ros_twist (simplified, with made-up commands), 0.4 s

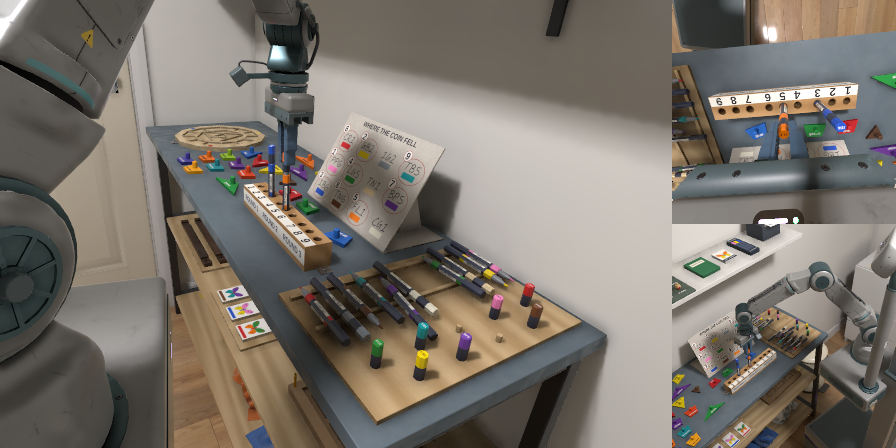R 388 473 154, 0 0 -100, -18 98 0, 13. Base. Camera 202 -280 391, 33 84 -43, 94 -33 7

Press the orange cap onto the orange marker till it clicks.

twist: {linear: {x: 0.000, y: -0.001, z: -0.026}, angular: {x: 0.01, y: 0.01, z: 0.00}}
gripper: {position: 0.000}
cmd_vel: {linear: {x: 0.000, y: 0.000}, angular: {z: 0.000}}
